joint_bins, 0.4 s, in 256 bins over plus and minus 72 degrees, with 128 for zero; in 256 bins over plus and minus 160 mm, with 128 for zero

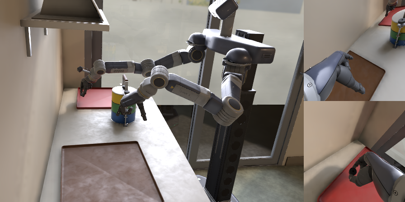R joints 16 70 -42 26 3 -71 91, 739 -378 57, 25 5 -97, 21 -98 0, 12, tips 15 28 124, 16 65 125, 7 45 63, -10 43 56, -22 42 51. L joints 51 77 -61 71 86 -78 -12, 594 268 201, -10 -15 -98, -86 50 1, 72, tips 15 12 123, 15 -106 124, 6 -43 75, -10 -41 66, -21 -39 60. Torso joints 563. Base. Camera 877 1301 706, -31 -87 -37, -95 30 9

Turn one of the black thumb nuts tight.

126 130 128 122 128 131 128 0 128 128 128 128 128 128 128 128 128 128 128 128 128 128 128 127 128 128 125 128 128 127 191 128 128 128 128 128 128 128 128 128 128 128 128 128 128 128 128 75 132 124
